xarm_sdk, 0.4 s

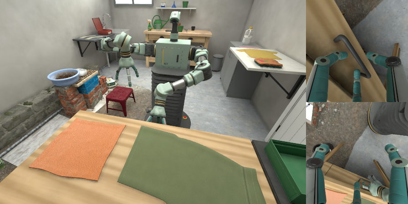R 464 -239 956, 0 0 -100, 0 100 0, 142, tips 0 -82 147, 71 41 147, -71 41 147. L 704 5 763, 64 0 -77, -77 0 -64, 54, tips 0 35 146, 31 -17 146, -31 -17 146. Base. Camera 1254 121 1358, -80 -19 -57, -24 97 1
right.set_servo_cartesian([464.2, -238.8, 955.7, 179.9, -0.1, 180.0])
right.set_gripper_position(850)
right.move_thumb(0.0, -81.8, 146.7)
right.move_index(70.7, 40.8, 146.7)
right.move_middle(-70.7, 40.8, 146.7)
left.set_servo_cartesian([704.3, 5.3, 763.0, -140.0, -0.1, -90.0])
left.set_gripper_position(325)
left.move_thumb(0.0, 35.2, 146.4)
left.move_index(30.6, -17.4, 146.4)
left.move_middle(-30.5, -17.4, 146.4)
base.move(0.0, 0.0, 0.0)

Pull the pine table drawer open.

left.set_servo_cartesian([713.2, 5.8, 753.8, -139.8, 0.0, -90.0])
left.set_gripper_position(327)
left.move_thumb(0.0, 35.2, 146.5)
left.move_index(30.8, -17.8, 146.1)
left.move_middle(-30.8, -17.8, 146.1)
base.move(0.2, 0.0, 0.0)
